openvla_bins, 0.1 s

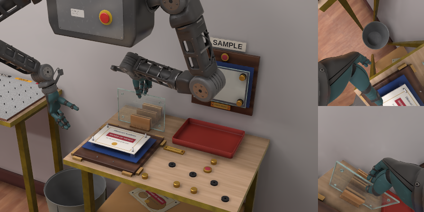R -77 -54 1900, 2 85 53, 42 -48 77, 16, tips 15 32 124, 24 63 125, 6 62 125, -10 40 66. L -373 49 1864, 78 62 -8, 47 -66 -59, 96, tips 15 12 123, 24 -106 124, 6 -106 125, -10 -41 66. Base. Camera 1025, 1 -88 -47

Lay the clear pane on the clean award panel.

129 130 130 128 128 128 19 128 128 128 128 128 128 128 128 128 128 128 128 128 128 128 128 128 128 255 128 128 128 128 128 128 128 128 128 128 128 128 128 128 128
